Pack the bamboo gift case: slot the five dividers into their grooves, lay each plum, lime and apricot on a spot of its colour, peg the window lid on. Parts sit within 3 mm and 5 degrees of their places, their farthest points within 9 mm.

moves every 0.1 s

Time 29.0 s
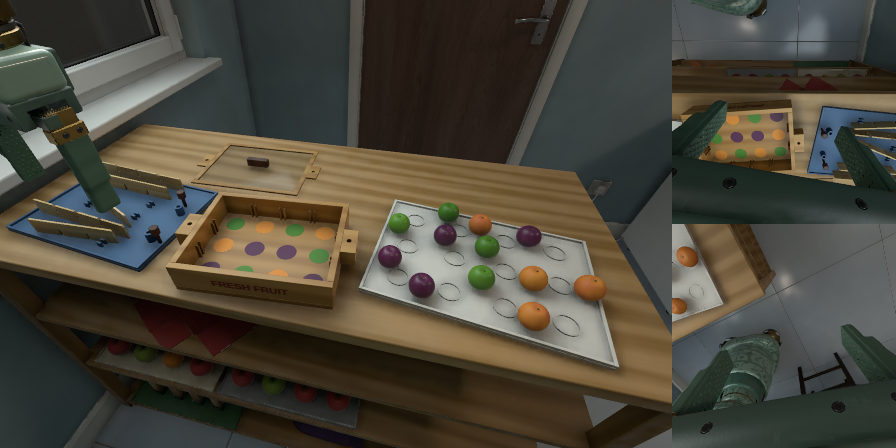C541 R633541280500600500590500456110e625514214 L433550318500600499410500544110e383495265 E526541

hold
B501501500
B505504501
L500500500 B510507503
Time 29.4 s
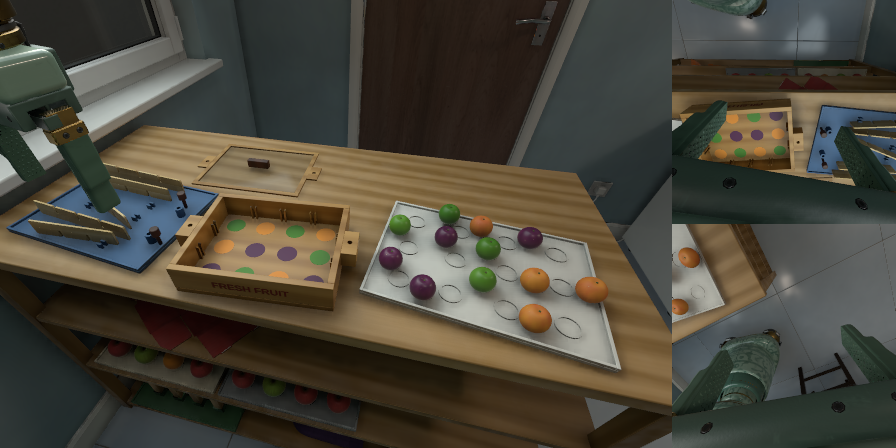C541 R633541281500600501590501456110e625514213 L433550318500600500410500544110e383495265 E526541

R499500502 B514510504
B518513505
B521516505
B523518506
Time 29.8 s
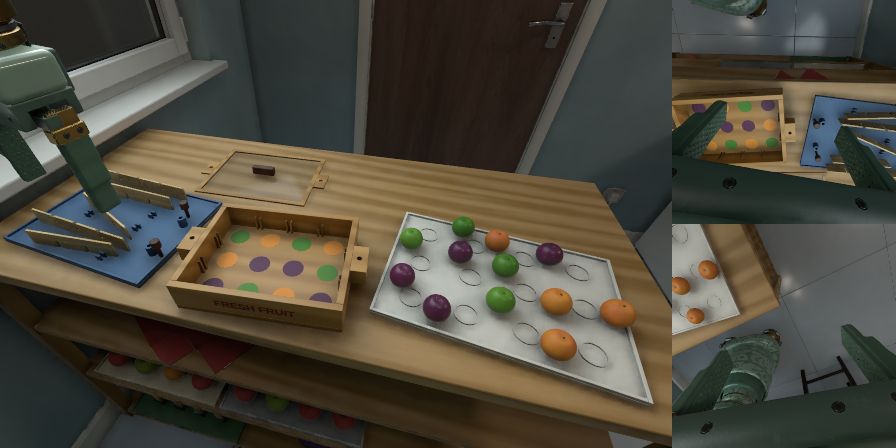C541 R633541281500600501590501456110e625514212 L433550318500600500410500544110e384495264 E526541

B524518506
B525518506
L500499499 B525519506
B523518506
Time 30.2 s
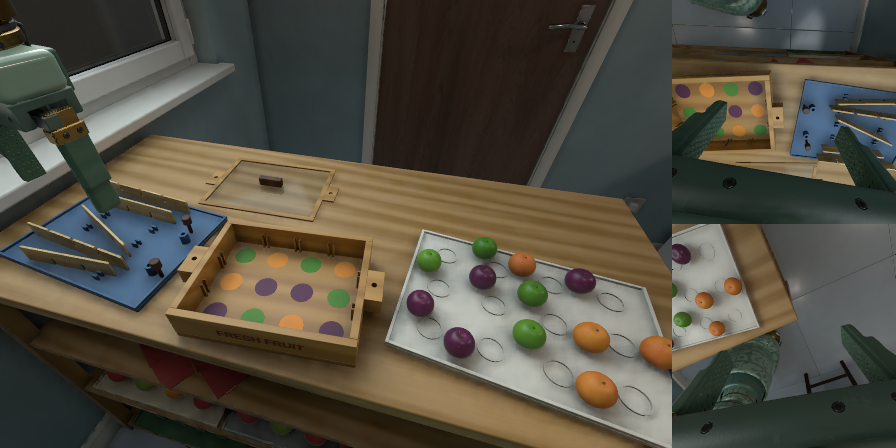C541 R633541281500600500590500456110e625514212 L433550318500600499410500544110e384495264 E526541

R499499499 B520515506
B517513505
B513510503
B509507502
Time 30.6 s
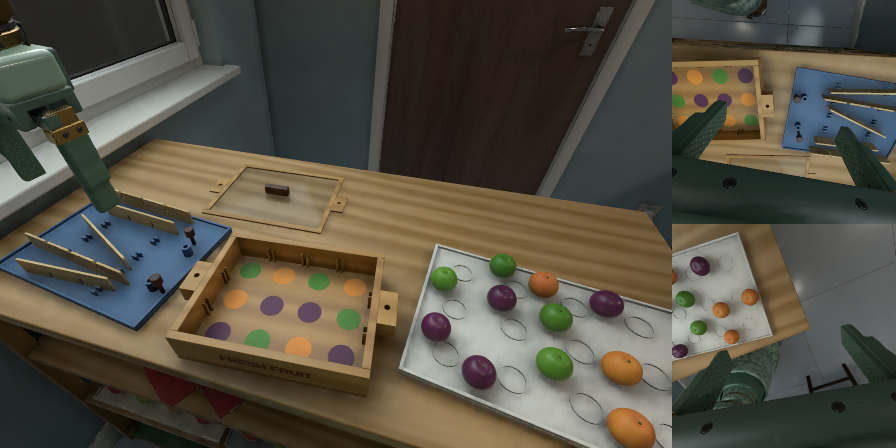C541 R633541280500600500590500456110e625514213 L433550318500600499410500544110e384495264 E526541

B505503501
hold
hold
hold
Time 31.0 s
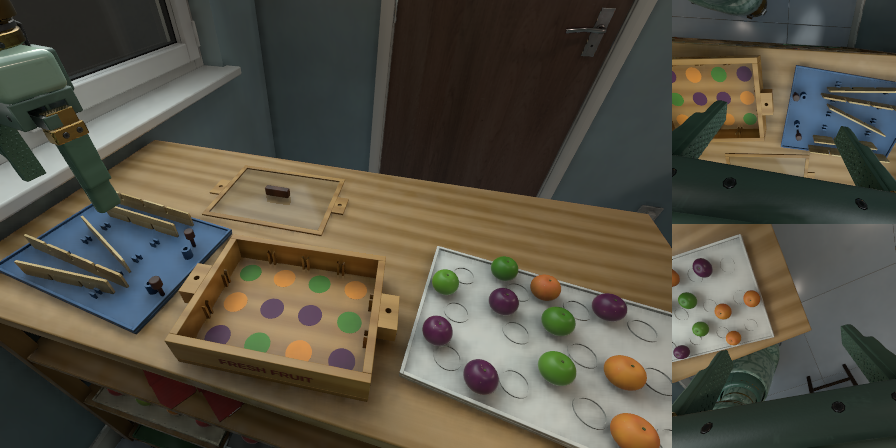C541 R633541280500600500590500456110e625514214 L433550318500600499410500544110e383495265 E526541

hold
hold
hold
hold
L499499501500499499500
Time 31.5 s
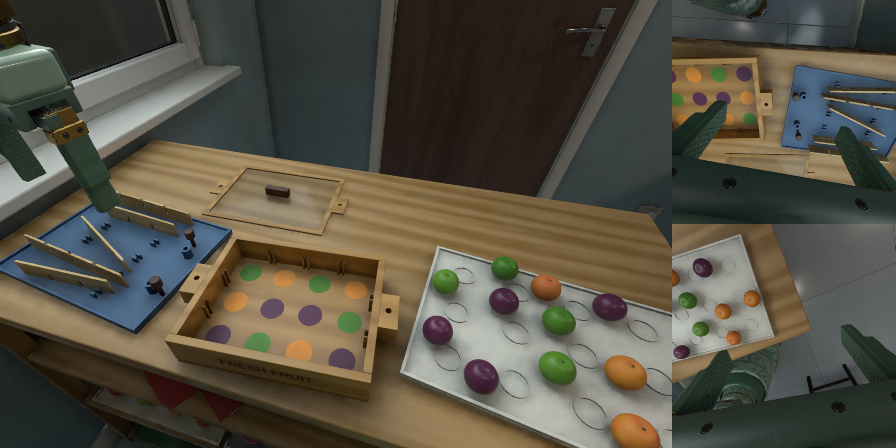C541 R633541280500600500590500456110e625514214 L433550318500600499410500544110e383495265 E526541

L495498508502495498500e495506501
L488497517503490495500e490515502
L479496527504483492500e485525504
L471499537505477489500e482533507
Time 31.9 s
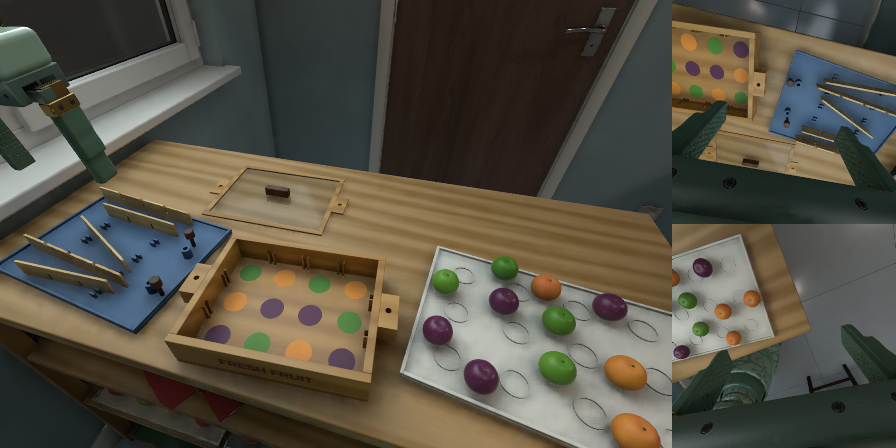C541 R633541280500600500590501456110e625514214 L427549327509599505404507526110e379501266 E526541

L463504544504472487500e481541511
L458513548501468487500e484547518
L457524551498465487500e489551525
L461535552495464489500e496552532
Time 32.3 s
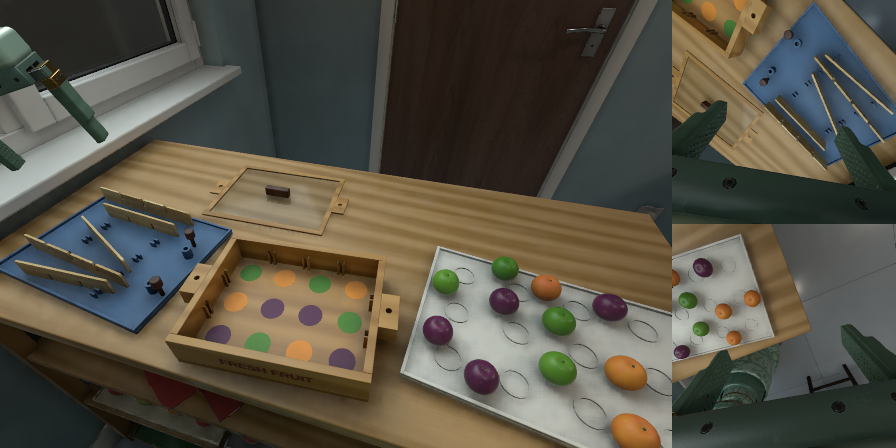C541 R633541280500600500590501456110e625514214 L409556348524596513406527477110e373521274 E526541

L468543552492465491500e505548540
L478547550489467495500e513541544
L487547547488468500500e522535547
L496541543488471504500e528527547
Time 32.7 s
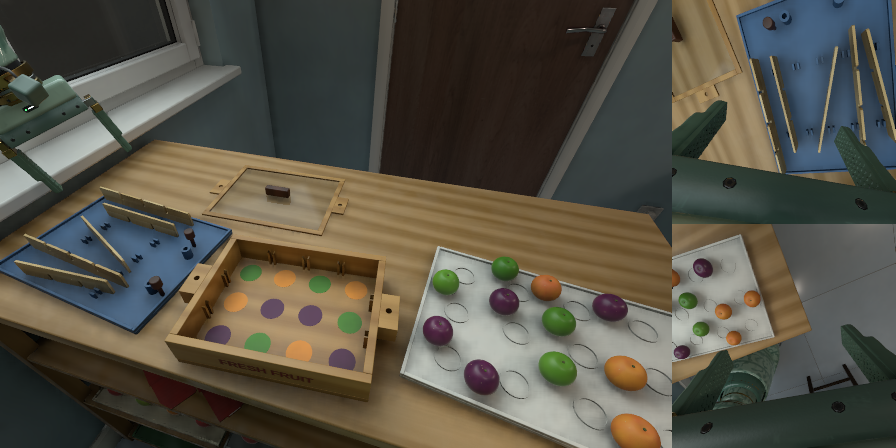C541 R633541280500600500590500456110e625514213 L401577369524597508430523432110e378540292 E526541

L501532537489475507500e531513543
L504519532491478510500e532501537
L504508527494481512500e531497532
L503501521496484511500e527493524
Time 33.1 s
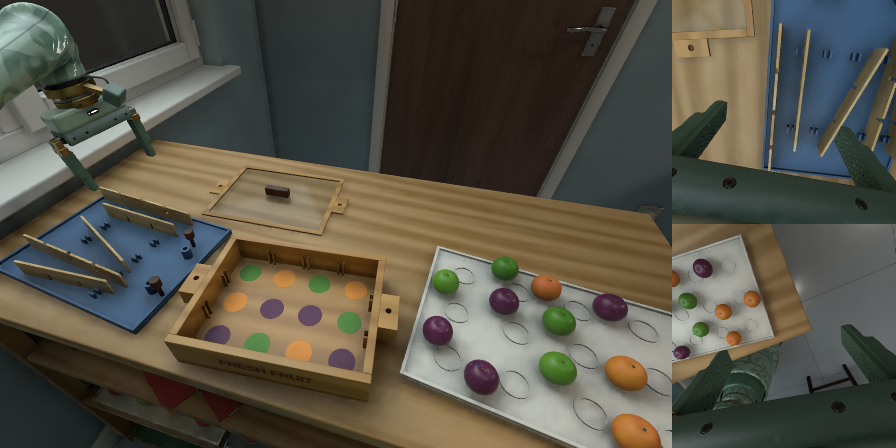C541 R633541280500600500590500456110e625514213 L403584382509600500452505412110e392542309 E526541

L501497515498487510500
L500496510500492507500
L500497505500496504500
hold
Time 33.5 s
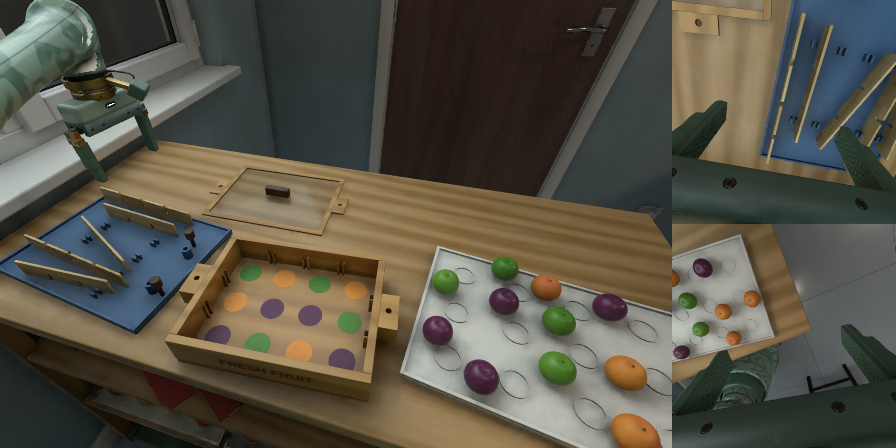C541 R633541280500600500590500456110e625514213 L403583386500600499462500407110e399540315 E526541

hold
hold
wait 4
L499507499500500500460
L499516499500500500460
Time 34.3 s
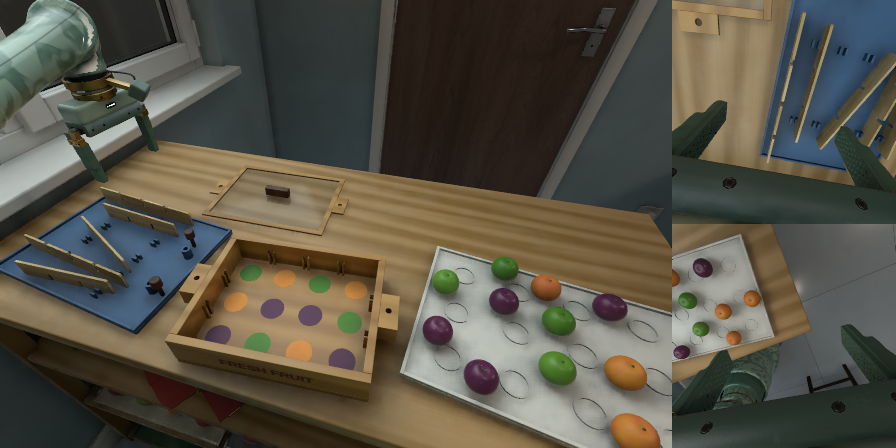C541 R633541280500600500590500456110e625514214 L403584386500600500462500408106e399541315 E526541

L499528500500500500460
L499536500501500500460
L500532499501499500460
L500520499500499500480
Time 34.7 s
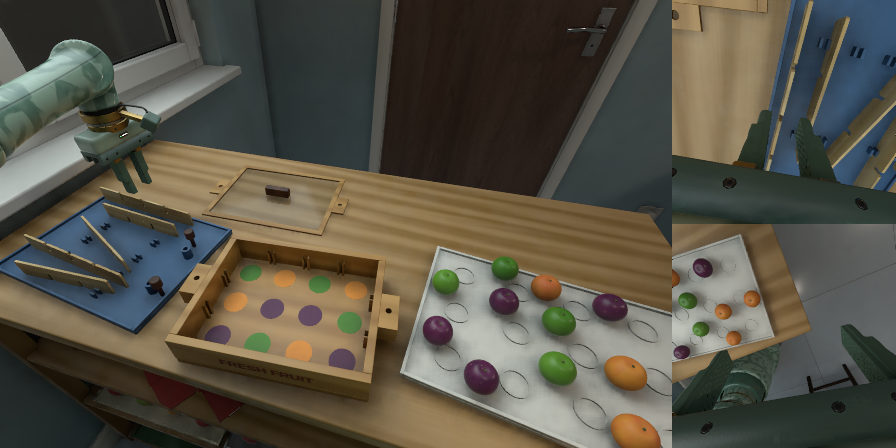C541 R633541280500600500590500456110e625514213 L402597386500600500462500407026e397545313 E526541

L500509499
L500502500
hold
hold
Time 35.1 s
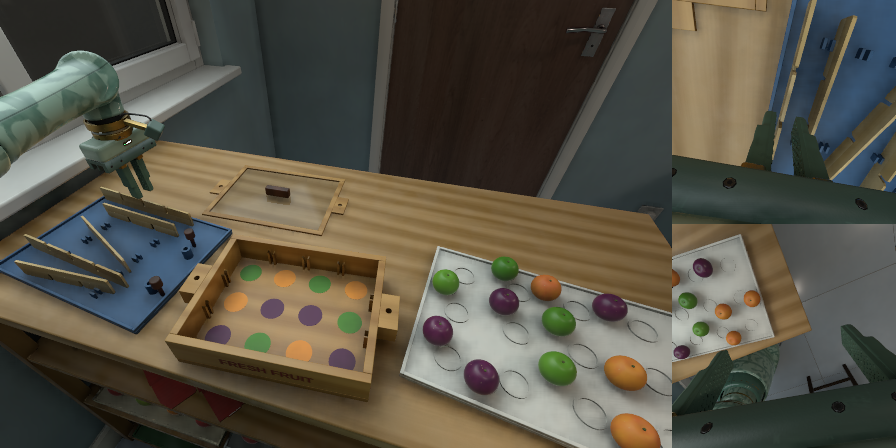C541 R633541280500600500590500456110e625514214 L402600386500600500463500407018e398546314 E526541

L500505499
L500510499500501500500
L500514500
L501516500
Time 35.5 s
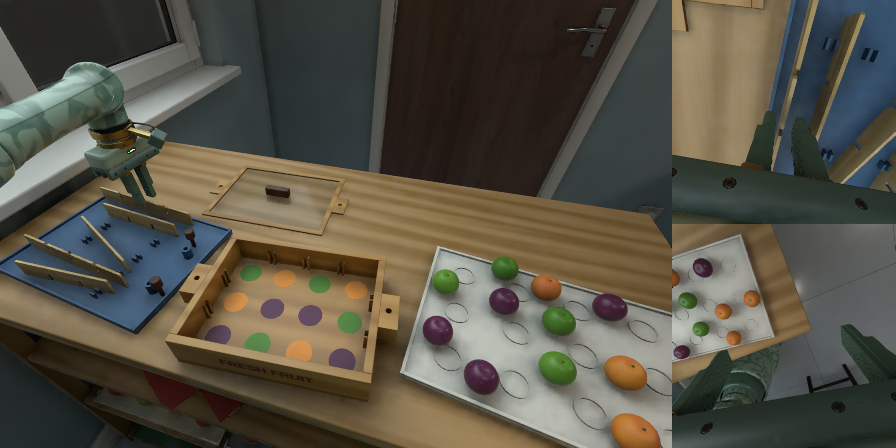C541 R633541280500600500590500456110e625514214 L403605386500600500462500408018e398548314 E526541

L500515500
L499511500
L500506499
hold
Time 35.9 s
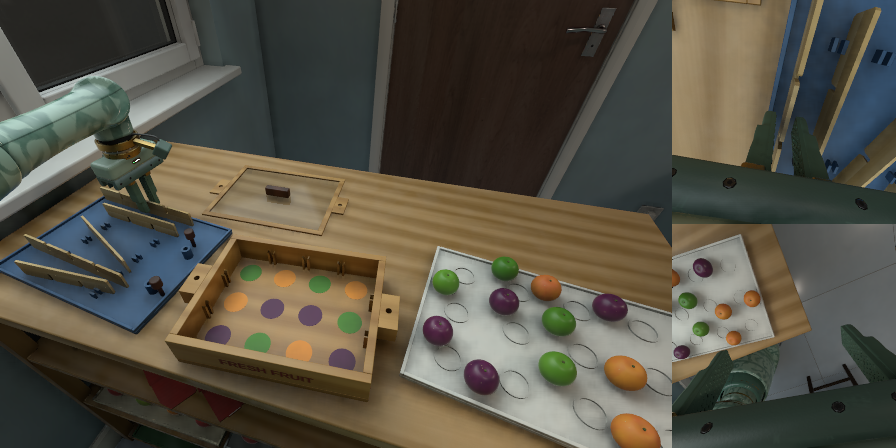C541 R633541280500600500590500456110e625514213 L403609386500600500462500408018e398550314 E526541

hold
hold
L499499500500500501482
hold
hold
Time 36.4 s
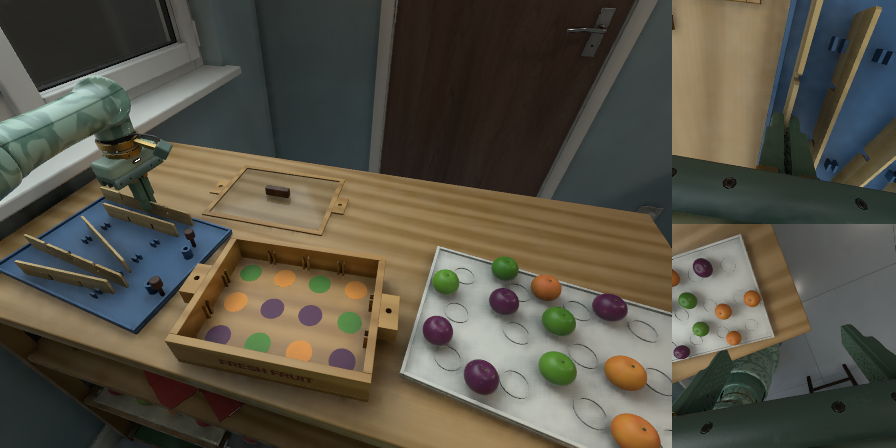C541 R633541280500600500590500456110e625514214 L402609386499600500462499408003e398550314 E526541

hold
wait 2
L500492499
L500481499
L501466499
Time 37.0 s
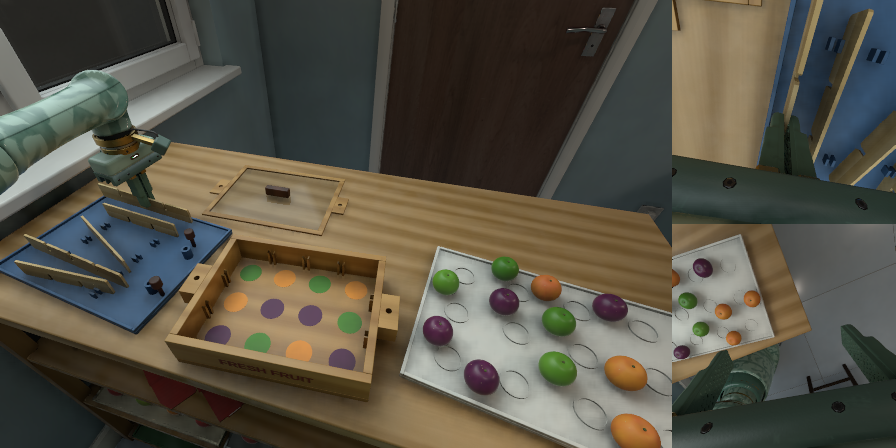C541 R633541280500600500590500456110e625514213 L403606386499600500462500408003e398548314 E526541

L502457497
L509461493500503500500
L515471489500506500500
L513483490500511500500
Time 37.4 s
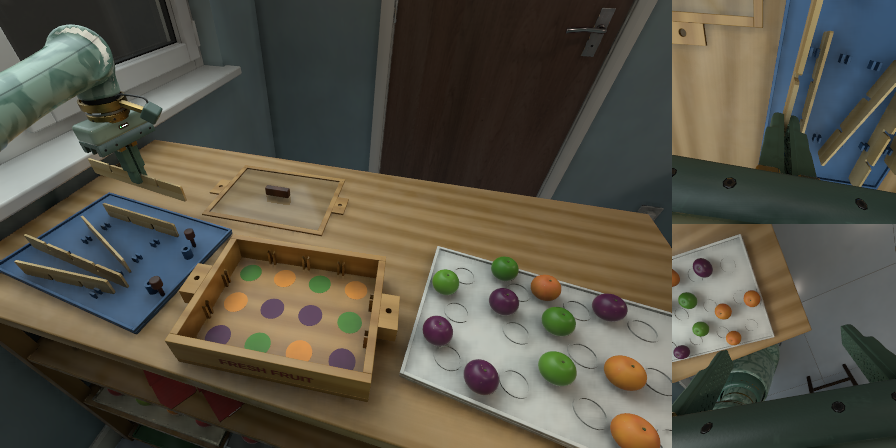C541 R633541280500600500590500456110e625514214 L406590384499600501458500409003e395543312 E526541

L509493492499516500500
L509498493499518500500
L511499493500518500500
L513499491500518500500
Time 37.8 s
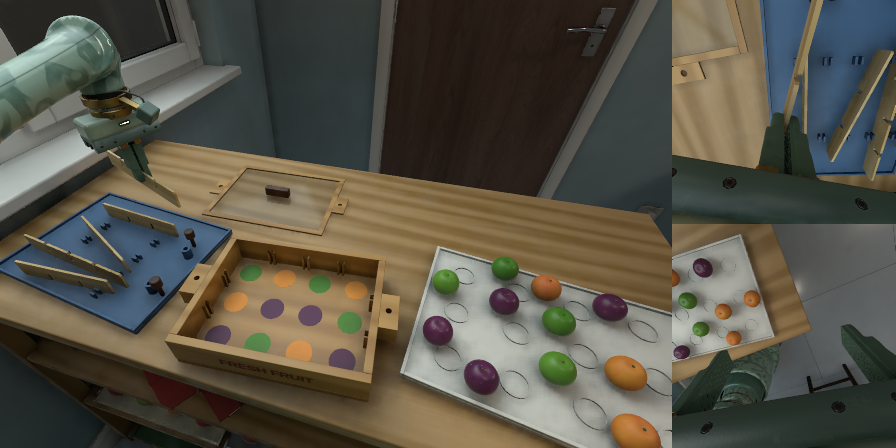C541 R633541280500600500590500456110e625514213 L411588380499600500436499423003e394543311 E526541

L515500489500518500500
L516500488500517500500
L516500488500517500500
L516500489499517500500
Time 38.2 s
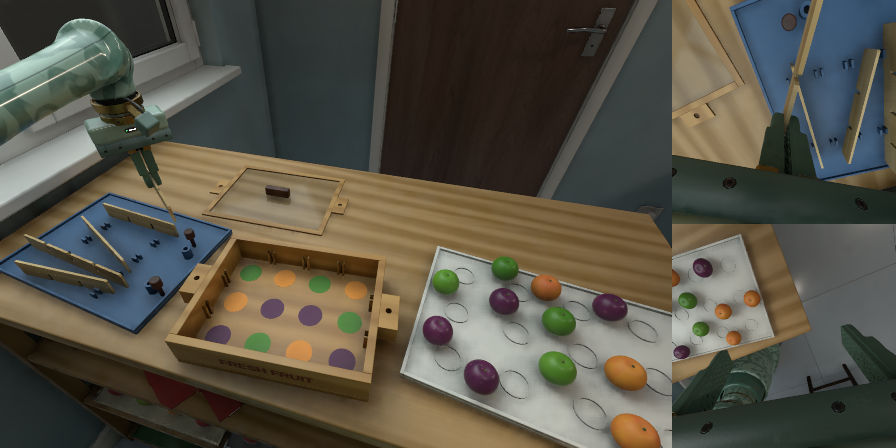C541 R633541280500600500590500456110e625514214 L418588375499600501418499443003e391544309 E526541

L516500489499517500500
L517500488500518500500
L517500488500518499500
L516500488500518499500
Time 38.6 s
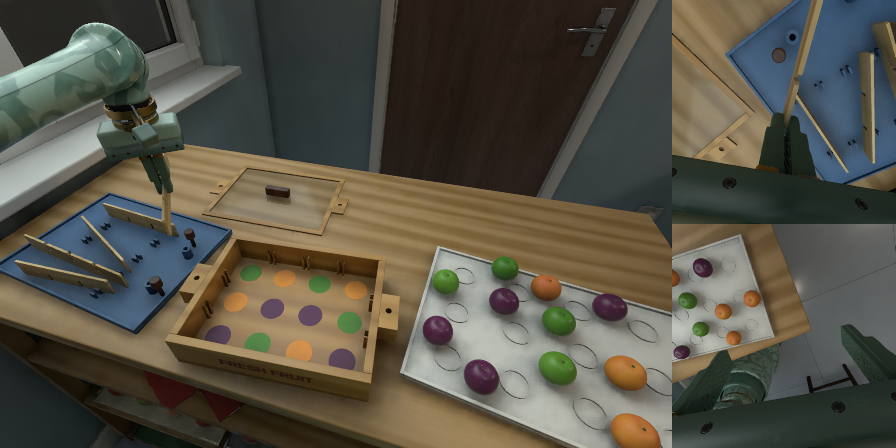C541 R633541280500600500590500456110e625514214 L425588371499600501406499467003e390544308 E526541

L516500489500518500500
L516500489500517500500
L517500488499517500500e500497500
L516500488499517500500
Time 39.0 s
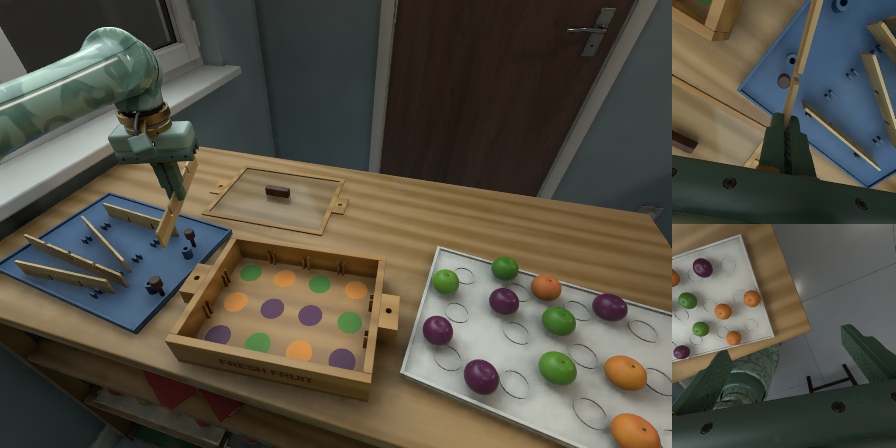C541 R633541280500600500590500456110e625514214 L432589366499600501400499493003e390544307 E526541

L516499489500518500500
L516500489500518500500
L517500488500517500500
L517500488500517500500
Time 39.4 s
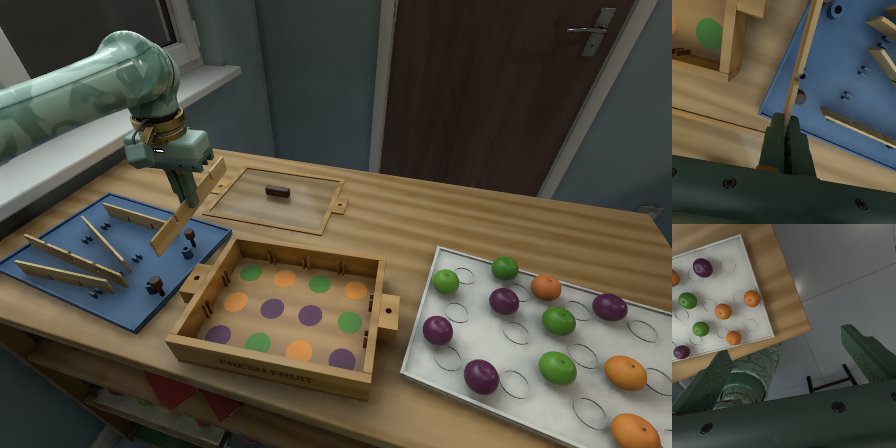C541 R633541280500600500590500456110e625514214 L439589361499600501402499520003e391544308 E526541

L516500488500518500500
L516500489500518500500
L516500489500518500500
L516500488500517500500
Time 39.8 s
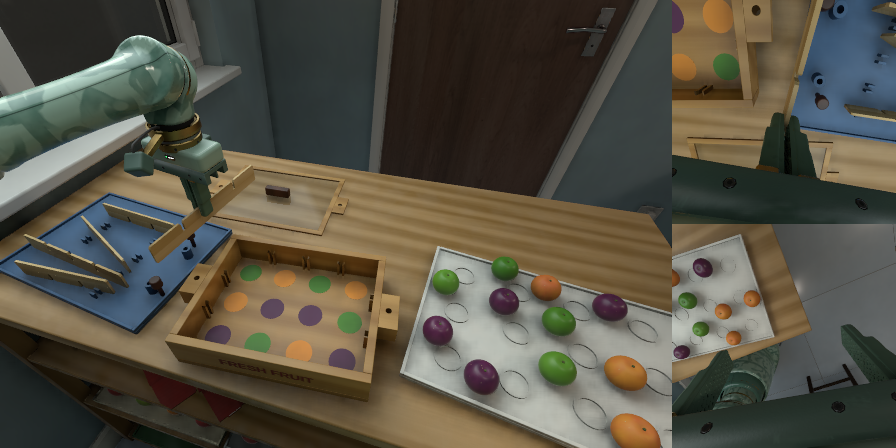C541 R633541280500600500590500456110e625514214 L447589356499600501411499546003e392545309 E526541

L517500488500517500500
L517500489499517500500
L516500489499518500500
L516501488500518500500
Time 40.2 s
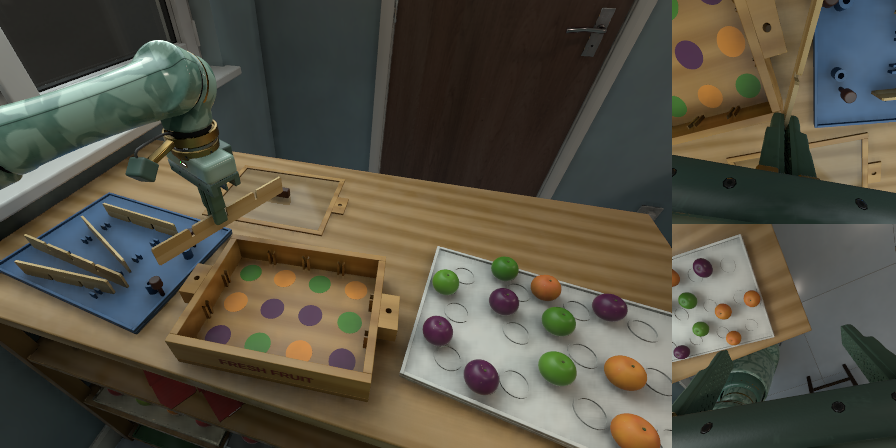C541 R633541280500600500590500456110e625514214 L454589351500600500427500568003e394546311 E526541

L516500488500517500500
L517500488500517500500
L517500489500518500500
L516500489500518500500
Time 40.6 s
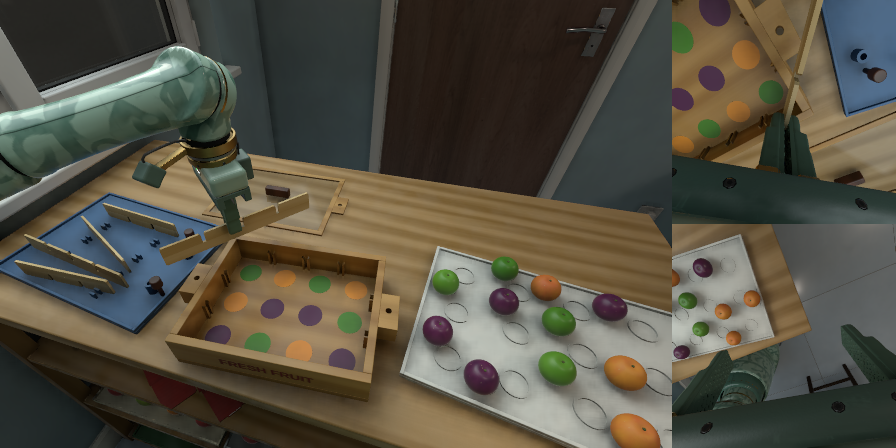C541 R633541280500600500590500456110e625514214 L461590346500600501447499585003e398547314 E526541

L516500488500517500500
L516500488500517500500
L516500488500518500500
L516500489500518500500
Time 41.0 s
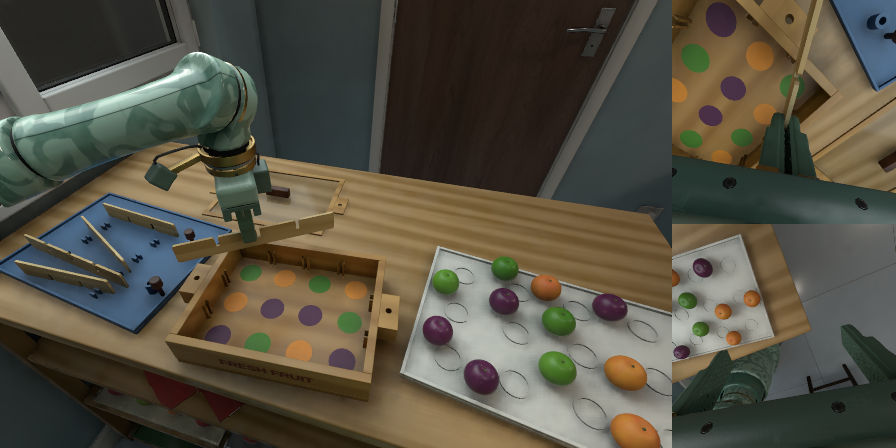C541 R633541280500600500590500456110e625514214 L468590341500600501472499596003e401548316 E526541

L515500489500517500500
L512500491500517500500
L510500493500518500500
L507500495500518500500
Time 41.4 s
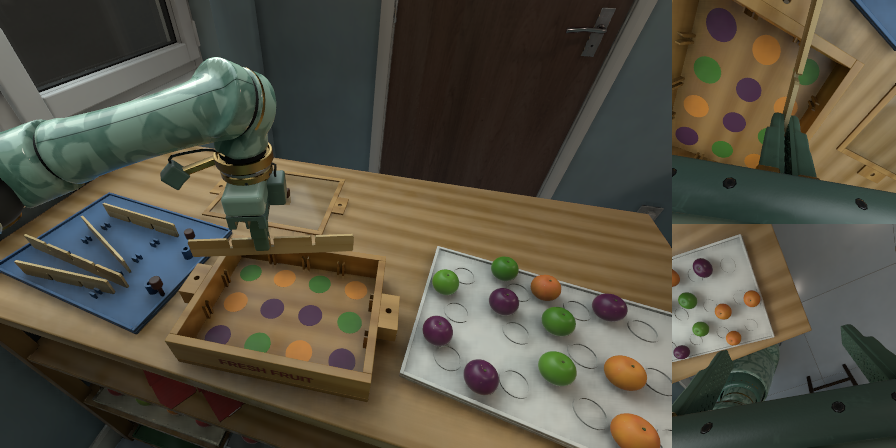C541 R633541280500600500590500456110e625514214 L474590337500600501499499600003e405550319 E526541

L507501495500517500500
L511503492500513500500
L515505489500509500500
L514508490500505500500
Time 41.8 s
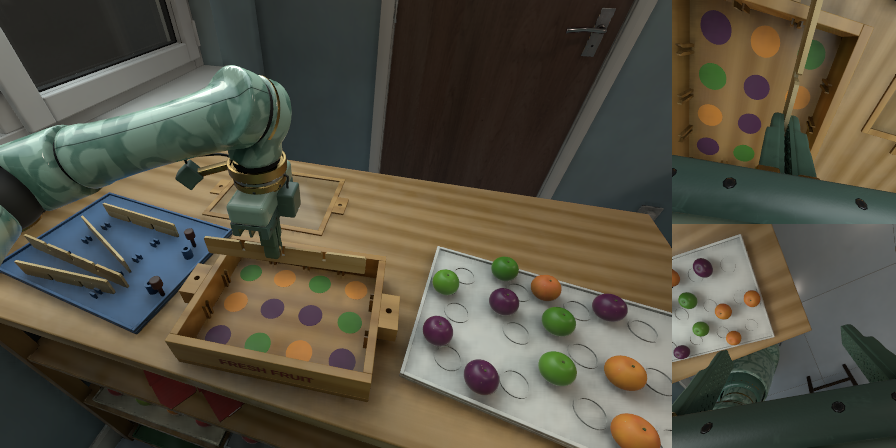C541 R633541280500600500590500456110e625514214 L479591334500600501519499598003e409552320 E526541

L510510492
L505507496
hold
hold
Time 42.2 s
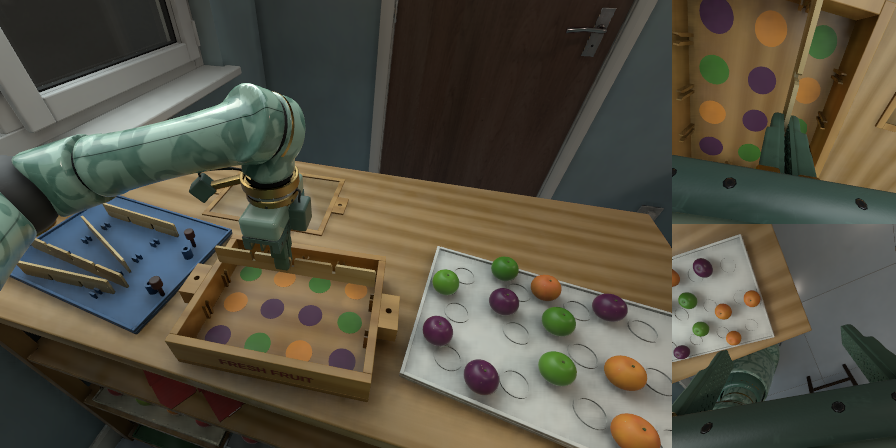C541 R633541280500600500590500456110e625514214 L482594332500600500521500598003e411554321 E526541

L500499499
hold
L499499498500500503500
L498499498500500505500
L499501498500500504500
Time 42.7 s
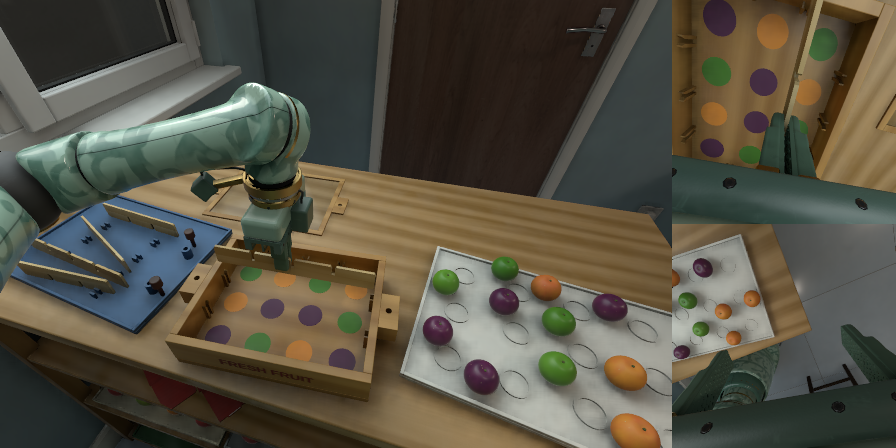C541 R633541280500600500590500456110e625514214 L481594331496600500521500598003e413553322 E526541

L500504499
L501507499
L502508499
L501508500500500499500
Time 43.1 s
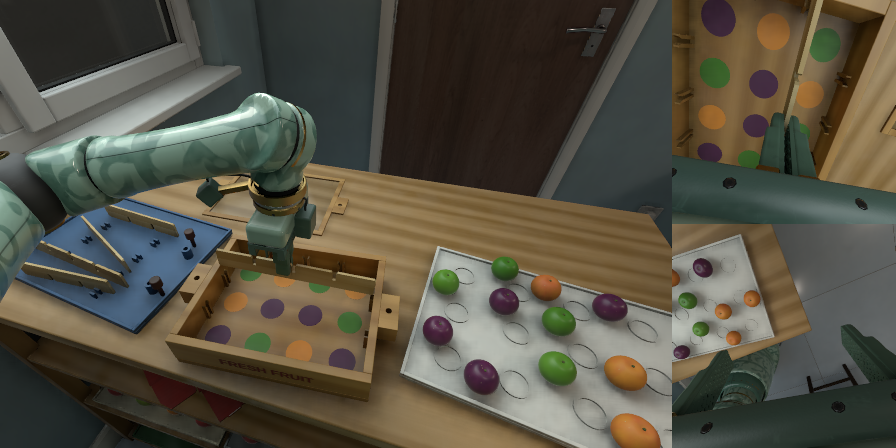C541 R633541280500600500590500456110e625514214 L482597331495600500521501598003e414554322 E526541

L500508500499500497500
L499510500499500496500
L499511500500500497500
L499512499500500498500
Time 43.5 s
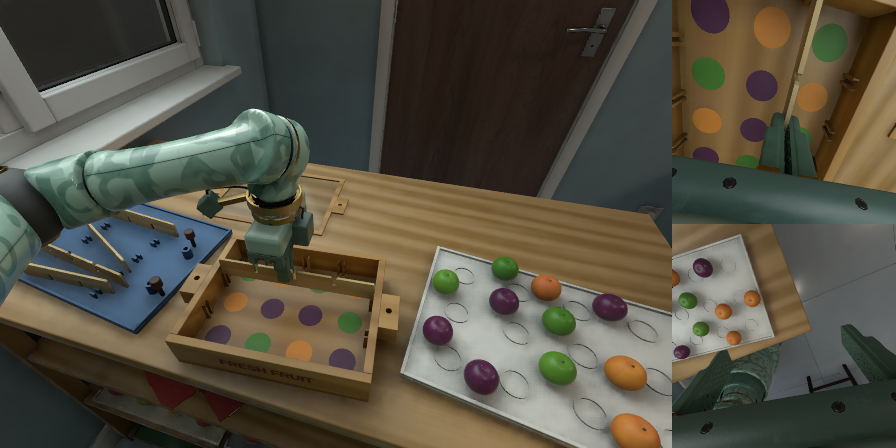C541 R633541280500600500590500456110e625514214 L482602331499600499521501598003e411558320 E526541

L500513499e498513496
L500514499
L500514500
L499508500
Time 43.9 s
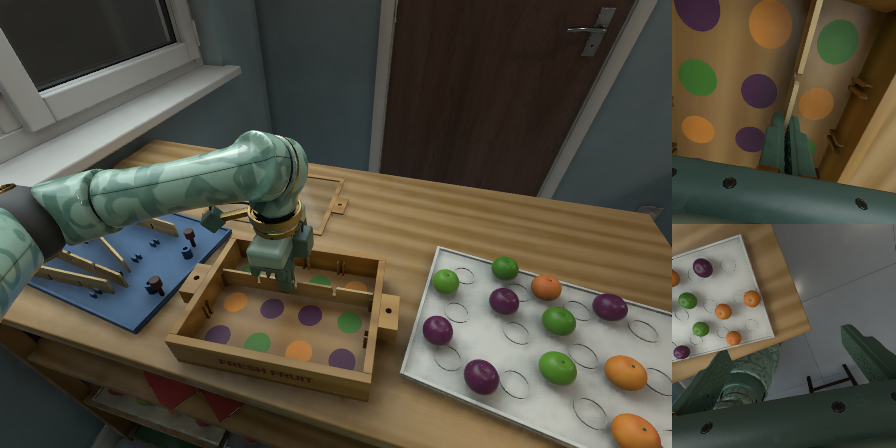C541 R633541280500600500590500456110e625514213 L482608331500600499521501598003e411562319 E526541

L499502499
hold
hold
L500500499500500500513
hold
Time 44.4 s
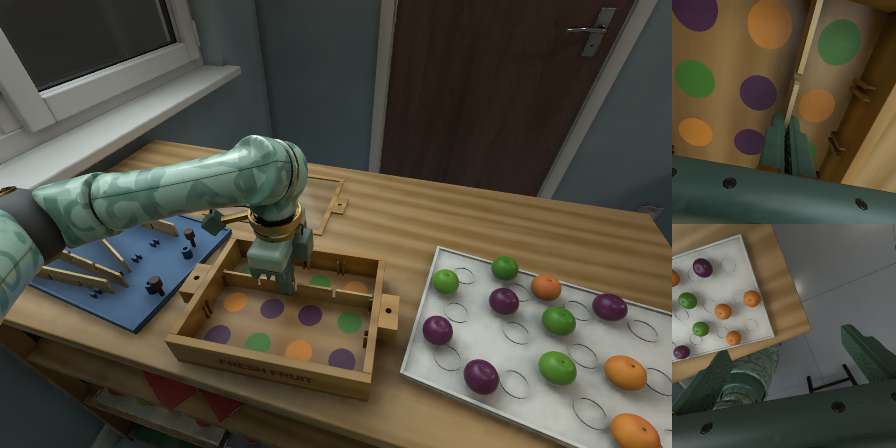C541 R633541280500600500590500456110e625514214 L482608331500600499521501598013e411563319 E526541

hold
L499500500
hold
hold
hold
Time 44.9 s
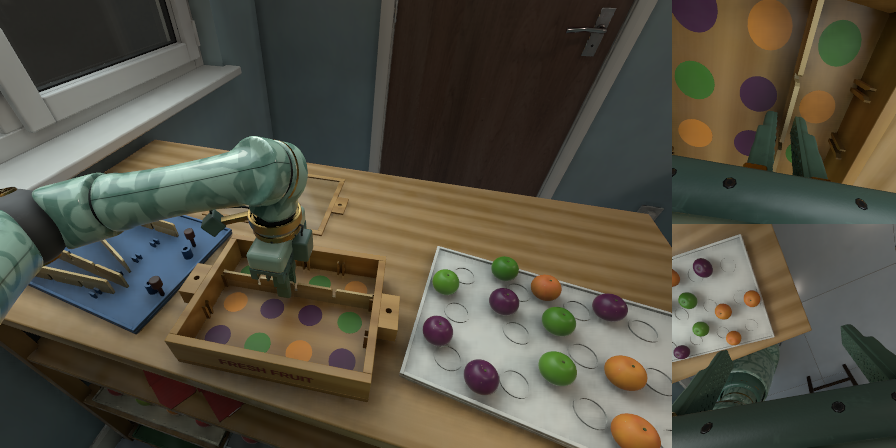C541 R633541280500600500590500456110e625514214 L482608331500600499521501598016e411563319 E526541

L500491500
L500481499
L500468499
L498458499500500500503
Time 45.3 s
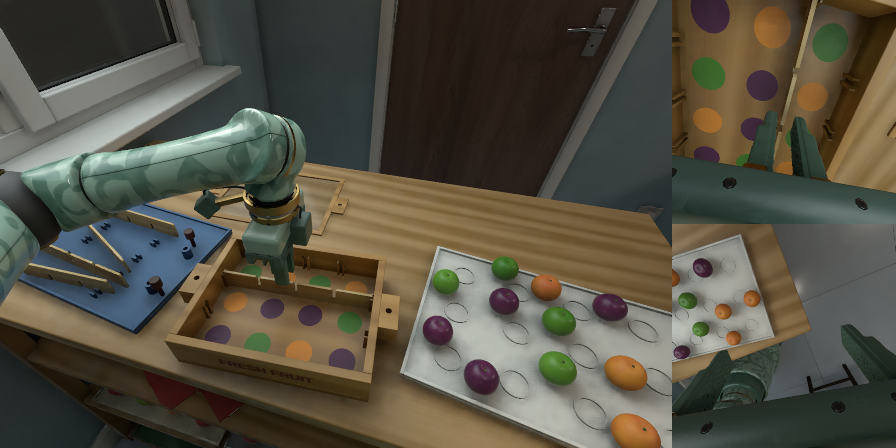C541 R633541280500600500590500456110e625514213 L481598331500600499521500598016e411558320 E526541

L487457502500501500500
L473465504
L460480506500502500500
L452494508500503500500
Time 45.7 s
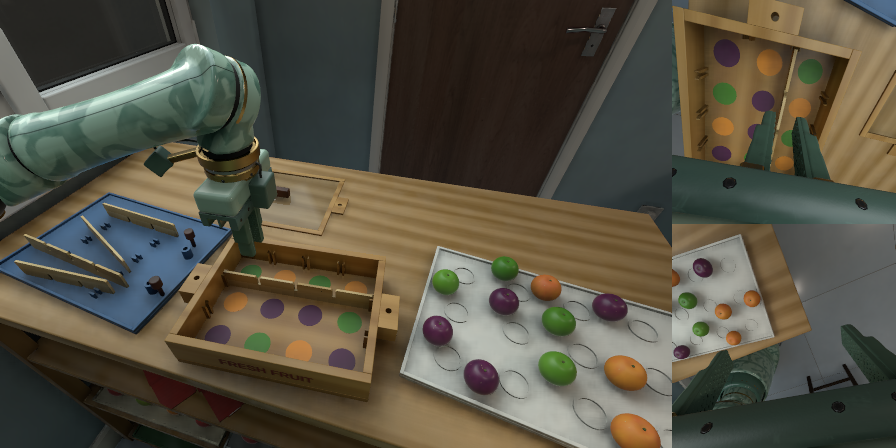C541 R633541280500600500590501456110e625514214 L468586333501600500523500597019e402548317 E526541

L449499509500503500500
L448500509500503501500
L448500509500503501500
L449499509500503500500
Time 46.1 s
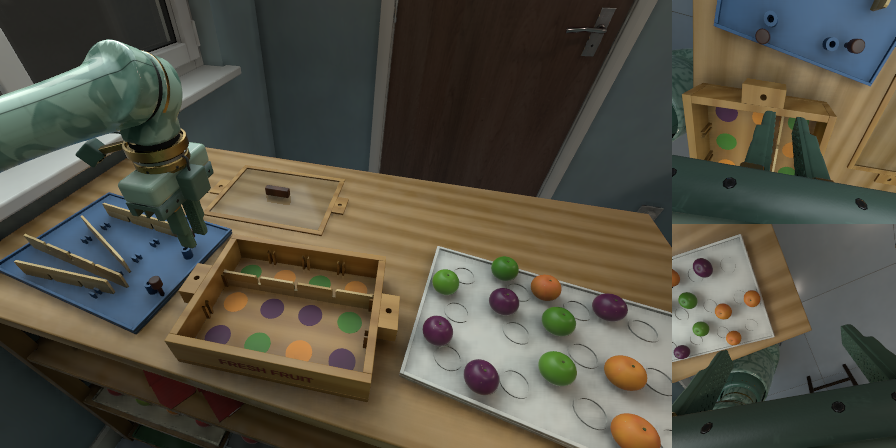C541 R633541280500600500590501456110e625514214 L446586338500600500528500596019e386545303 E526541

L448499509500503500500
L448499508500503501500
L449499509500503501500
L450499509500503500500
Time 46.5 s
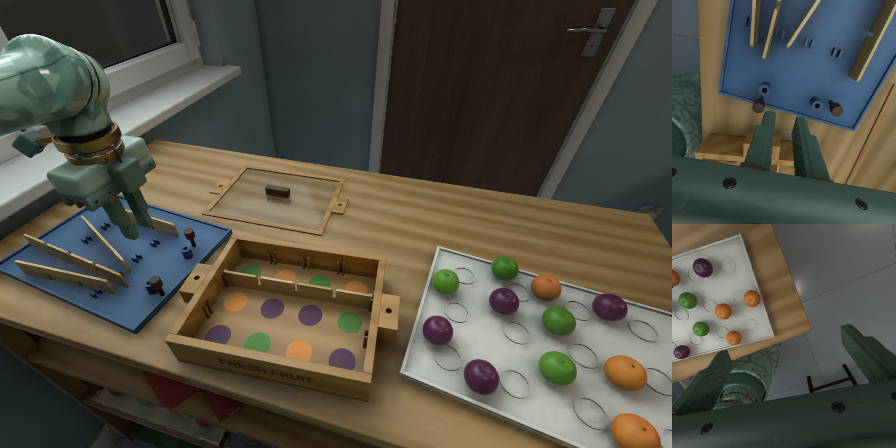C541 R633541280500600500590501456110e625514214 L423586342501600499532501595019e376539289 E526541

L449500509500503500500
L448499509500503501500
L449499509501503501500
L450500508501503500500
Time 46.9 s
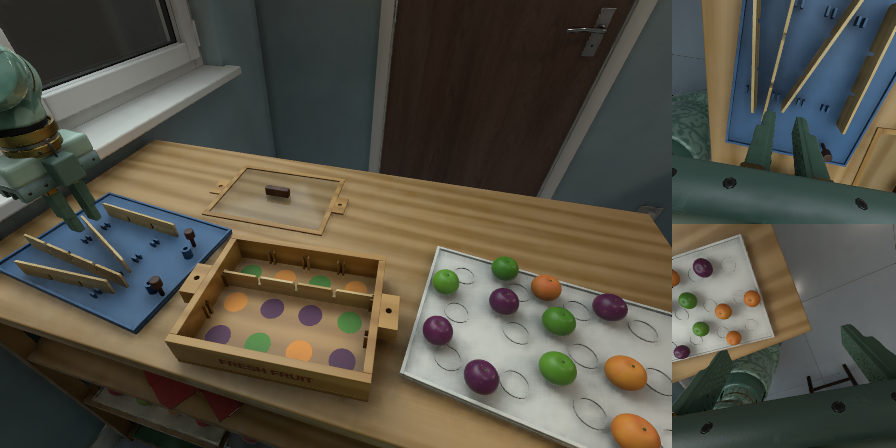C541 R633541280500600500590500456110e625514213 L401586346500600499536500593019e373534280 E526541

L450503508500503500500
L452509508500504501500
L464523507
L476534504
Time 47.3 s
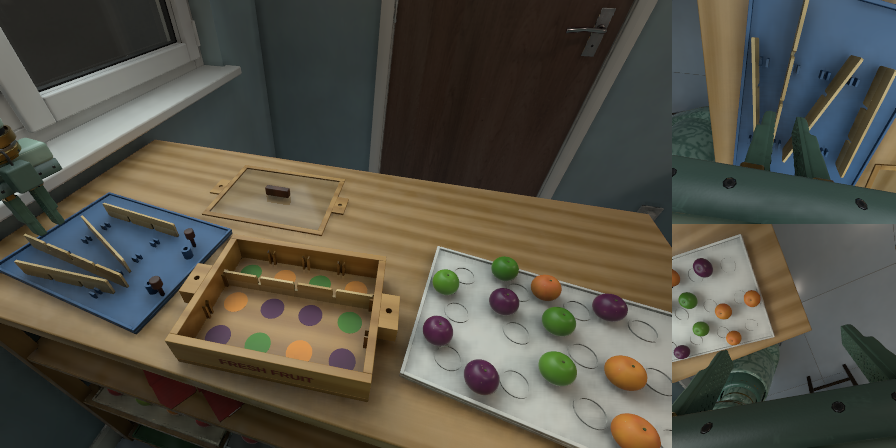C541 R633541280500600500590500456110e625514214 L383593349500600499540501592019e372534278 E526541

L489532502
L497522501
L501511500
hold
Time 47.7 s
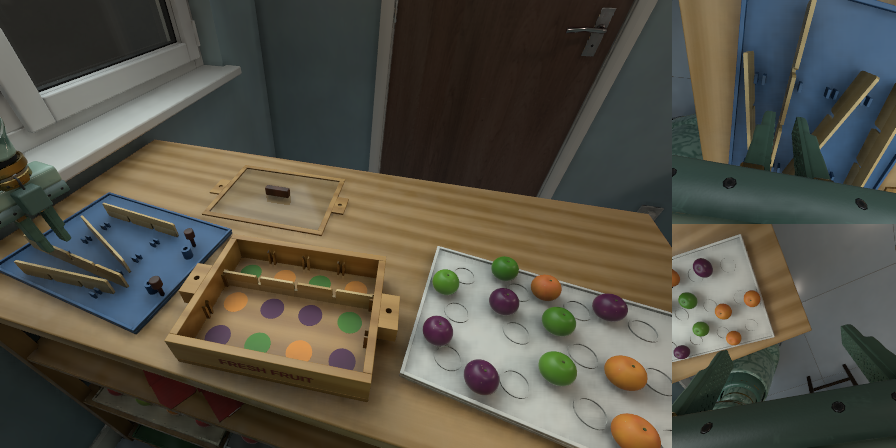C541 R633541280500600500590500456110e625514213 L381601350500600499540501592019e372535279 E526541

hold
hold
L500504499
L500509499
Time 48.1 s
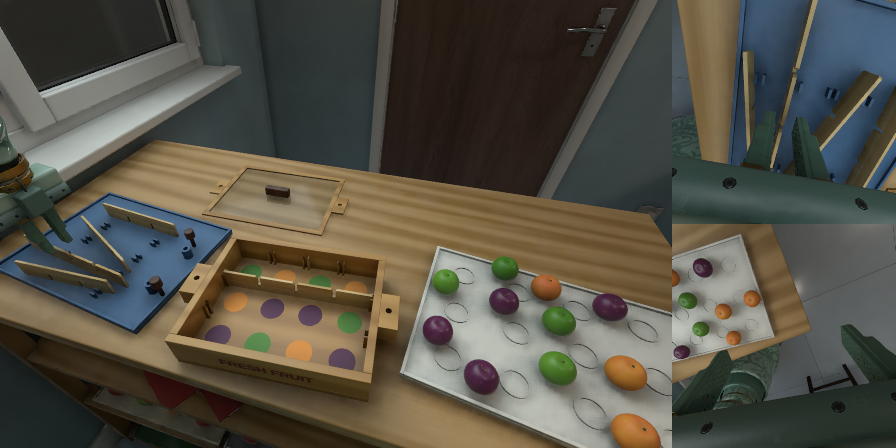C541 R633541280500600500590500456110e625514214 L381602350500600499540501592019e372535279 E526541

L500512499
L500514499
L500513500
L500511500
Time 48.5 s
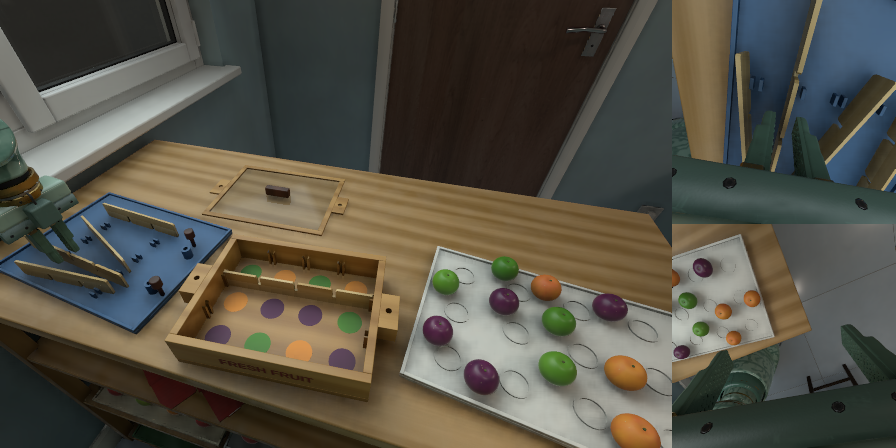C541 R633541280500600500590500456110e625514214 L381608350500600499540501592019e372535280 E526541

L500506499
hold
hold
hold
L500499500500500500481
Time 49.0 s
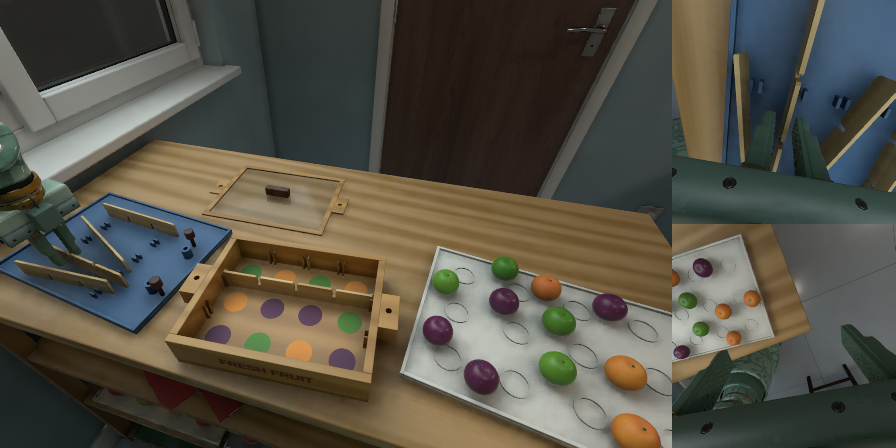C541 R633541280500600500590500456110e625514214 L381609349500600499540501592019e372536280 E526541

hold
hold
hold
hold
hold
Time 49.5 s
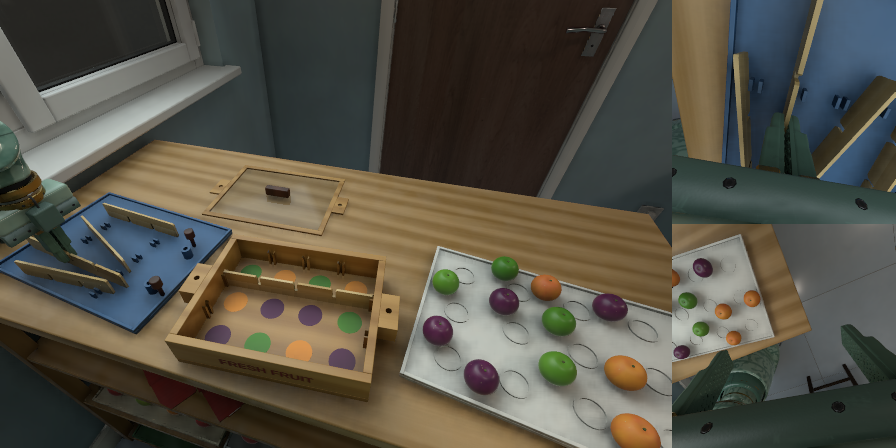C541 R633541280500600500590500456110e625514214 L381609349500600499540501592003e372536280 E526541

L500492499
L500482499e499500498
L501467499e498500495
L504457498
